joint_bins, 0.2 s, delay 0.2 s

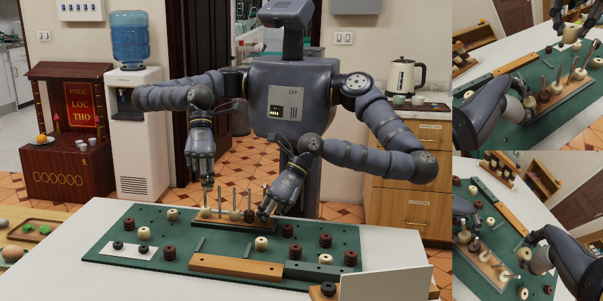R joints 87 35 -79 104 65 -72 44, 570 -64 165, 0 0 -100, 90 44 0, 25, tips 16 25 125, 24 65 125, 6 65 126, -10 41 57, -22 41 52. L joints 50 43 -61 123 37 -72 80, 500 72 58, 1 -41 -91, -100 -2 0, 25, tips 15 -27 124, 24 -66 125, 6 -67 125, -10 -43 56, -22 -42 51. Torso joints 677. Base. Camera 1493 432 630, -85 -40 -35, -43 90 -2

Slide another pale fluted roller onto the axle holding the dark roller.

133 114 132 131 134 122 128 26 128 128 128 128 128 128 128 128 128 127 129 127 128 128 128 128 128 128 127 128 129 128 76 128 133 128 128 125 128 128 125 128 128 128 128 128 128 128 128 128 128 128
